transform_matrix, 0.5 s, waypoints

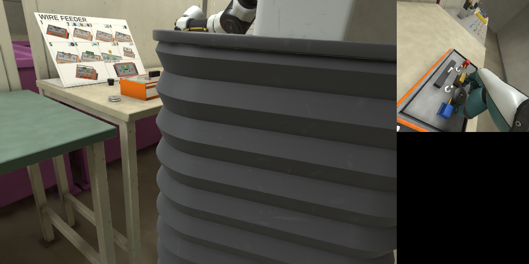R 325 -770 941, 0 0 -100, -34 -94 0, 33, tips 15 14 124, 15 80 125, 7 43 72, -10 40 63, -21 40 56. Base. Camera -6 410 1089, 25 -89 -38, -96 -29 6
matrix: 0.939 -0.343 0.002 0.325 -0.343 -0.939 0.000 -0.770 0.002 -0.001 -1.000 0.941; gripper: 0.033; thumb: 0.015 0.014 0.124; index: 0.015 0.080 0.125; middle: 0.007 0.043 0.072; ring: -0.010 0.040 0.063; little: -0.021 0.040 0.056
base: 0.000 0.000 0.000

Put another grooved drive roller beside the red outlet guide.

matrix: 0.966 -0.258 0.003 0.341 -0.258 -0.966 -0.003 -0.721 0.004 0.002 -1.000 1.002; middle: 0.006 0.043 0.074; ring: -0.010 0.040 0.065; little: -0.022 0.040 0.059
